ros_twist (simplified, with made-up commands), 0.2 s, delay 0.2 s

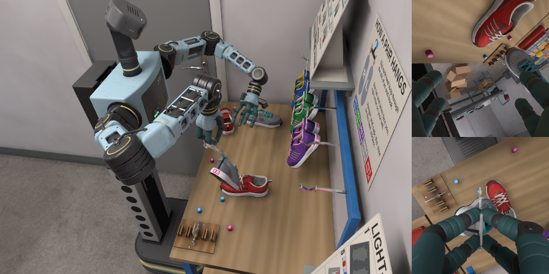R 350 -123 1154, -6 9 -99, 42 90 5, 0, tips 19 -5 130, 19 7 130, -19 7 130, -19 -6 130. L 408 158 991, -26 -76 -60, 60 -61 52, 88, tips 19 53 131, 19 -52 131, -19 -52 131, -19 52 131. Base. Camera 581 -820 1835, -25 70 -67, 97 23 -12

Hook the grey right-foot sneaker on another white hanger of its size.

right_twist: {linear: {x: 0.031, y: -0.051, z: -0.003}, angular: {x: 0.00, y: 0.00, z: 0.00}}
right_gripper: {position: 0.000}
right_thumb: {thumb_x: 0.001, thumb_y: -0.006, thumb_z: 0.008}
right_index: {index_x: 0.000, index_y: -0.001, index_z: -0.006}
right_middle: {middle_x: 0.000, middle_y: 0.000, middle_z: 0.000}
right_ring: {ring_x: 0.000, ring_y: 0.000, ring_z: 0.000}
left_twist: {linear: {x: 0.044, y: 0.249, z: -0.058}, angular: {x: 0.60, y: -0.58, z: -0.33}}
left_gripper: {position: 0.088}
left_thumb: {thumb_x: 0.000, thumb_y: 0.000, thumb_z: 0.000}
left_index: {index_x: 0.000, index_y: 0.000, index_z: 0.000}
left_middle: {middle_x: 0.000, middle_y: 0.000, middle_z: 0.000}
left_ring: {ring_x: 0.000, ring_y: 0.000, ring_z: 0.000}
cmd_vel: {linear: {x: 0.000, y: 0.000}, angular: {z: 0.00}}
